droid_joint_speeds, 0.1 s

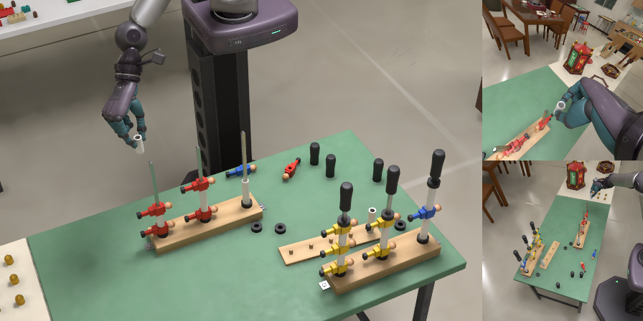R joints 37 35 -21 91 59 25 -32, 486 -437 345, 30 17 -94, 49 -87 0, 5, tips 15 33 124, 15 61 125, 7 45 63, -10 43 56, -22 42 51. Torso joints 804. Base. Camera 1781 -709 1464, -68 28 -68, 41 91 -4

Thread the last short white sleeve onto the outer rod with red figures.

[-0.15, 0.03, -0.02, 0.00, -0.04, -0.08, 0.14, 1.00, 0.000, 0.000, 0.000, 0.000, 0.000, 0.000, 0.000, 0.000, 0.000, 0.000, 0.000, 0.000, 0.000, 0.000, 0.000, 0.000, 0.000, 0.000, 0.00]
